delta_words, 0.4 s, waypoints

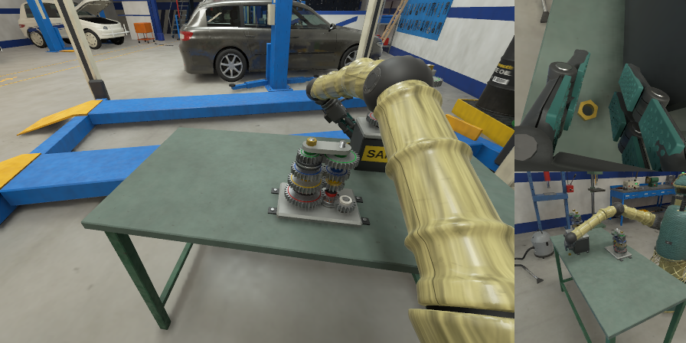R 399 411 871, 71 67 -20, -27 -1 -96, 32. Base. Head -11 35. Camera 483, 0 58 82, 100 0 0

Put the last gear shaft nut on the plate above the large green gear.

R down 41 away 1 B500500500
